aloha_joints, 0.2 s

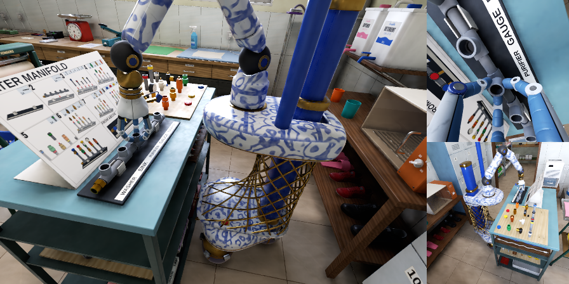R joints -38 31 3 113 -13 34 -66, 410 260 864, 10 -5 -99, -44 89 -9, 20, tips 0 -19 145, 14 9 145, -15 9 146. Torso joints 523. Base. Camera 99 754 1235, 9 -81 -58, -99 -16 6
[-0.659, 0.539, 0.046, 1.972, -0.224, 0.601, -1.154, 0.14, 0.000, -0.019, 0.145, 0.014, 0.009, 0.145, -0.015, 0.009, 0.146, 0.523, 0.000, 0.000, 0.000]

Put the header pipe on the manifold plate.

[-0.657, 0.540, 0.046, 1.973, -0.225, 0.600, -1.155, 0.05, 0.000, -0.020, 0.145, 0.013, 0.009, 0.145, -0.014, 0.009, 0.146, 0.524, 0.000, 0.000, 0.000]
